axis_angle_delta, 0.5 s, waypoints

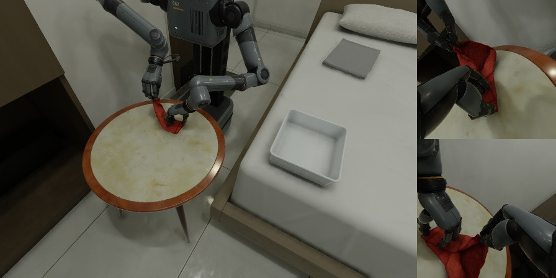R 500 53 694, 25 6 -97, 93 26 26, 0, tips 16 37 124, 24 51 125, 6 50 125, -13 48 121. L 477 150 571, 2 -8 -100, -27 96 -8, 33, tips 16 -22 123, 26 -71 125, 6 -72 125, -15 -72 121. Camera 1032 609 1285, -57 -29 -77, -49 87 3

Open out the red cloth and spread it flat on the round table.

right position: 0.1 0.1 -0.1; thumb: 0.3 2.4 -1.0; index: -0.1 -1.6 -0.7; middle: 0.0 -0.7 -0.4; ring: 0.0 0.0 0.0
left position: 0.1 -0.4 -0.3; rotation: 0.66 0.27 -0.71 0.7; gripper: 2.4; thumb: 0.0 -0.4 0.0; index: -0.1 0.6 0.0; middle: 0.0 0.5 0.0; ring: 0.0 0.5 0.0
